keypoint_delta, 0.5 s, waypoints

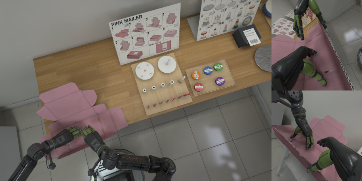R -265 973 -58, -34 93 15, -64 -34 69, 96, tips 18 -6 125, 21 106 124, 4 106 125, -12 107 122, -28 104 102. L -387 1036 -59, 3 100 4, -84 5 -54, 96, tips 15 14 121, 21 -104 125, 4 -105 125, -13 -105 121, -28 -102 104. Base. Camera 1050, 0 97 22, 100 0 0

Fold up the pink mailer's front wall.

R481518539530487457517532461t496497499i500500500m500500500r500500500l500501500 L500513499495498494496504493t497500500i500500500m501504502r500500500l500498500 B500500500
